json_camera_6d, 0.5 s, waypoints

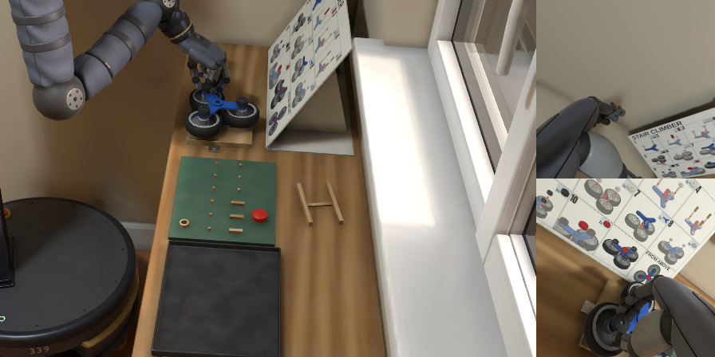R -134 -206 1800, -8 78 63, 99 13 -3, 18, tips 14 29 125, 23 64 126, 6 62 125, -10 42 56, -22 42 51. L 62 -644 1607, -8 77 63, -97 9 -24, 96, tips 15 12 123, 21 -106 124, 4 -106 125, -13 -107 122, -28 -104 102. Camera 1815, 8 -78 -63
{"right": {"position": [-0.134, -0.206, 1.800], "rotation": [0.106, -0.617, 0.779, 0.991, 0.130, -0.032], "gripper": 0.018, "thumb": [0.014, 0.029, 0.125], "index": [0.023, 0.064, 0.126], "middle": [0.006, 0.062, 0.125], "ring": [-0.010, 0.042, 0.056], "little": [-0.022, 0.042, 0.051]}, "left": {"position": [0.062, -0.644, 1.607], "rotation": [0.242, 0.625, -0.742, -0.967, 0.093, -0.237], "gripper": 0.096, "thumb": [0.015, 0.012, 0.123], "index": [0.021, -0.106, 0.124], "middle": [0.004, -0.106, 0.125], "ring": [-0.013, -0.107, 0.122], "little": [-0.028, -0.104, 0.102]}}

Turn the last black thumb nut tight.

{"right": {"position": [-0.134, -0.207, 1.802], "rotation": [0.107, -0.619, 0.778, 0.991, 0.131, -0.033], "gripper": 0.033, "thumb": [0.015, 0.022, 0.125], "index": [0.024, 0.071, 0.126], "middle": [0.006, 0.070, 0.125], "ring": [-0.010, 0.042, 0.058], "little": [-0.022, 0.041, 0.053]}, "left": {"position": [0.062, -0.645, 1.608], "rotation": [0.242, 0.625, -0.742, -0.967, 0.093, -0.237], "gripper": 0.096, "thumb": [0.015, 0.012, 0.123], "index": [0.021, -0.106, 0.124], "middle": [0.004, -0.106, 0.125], "ring": [-0.013, -0.107, 0.122], "little": [-0.028, -0.104, 0.102]}}
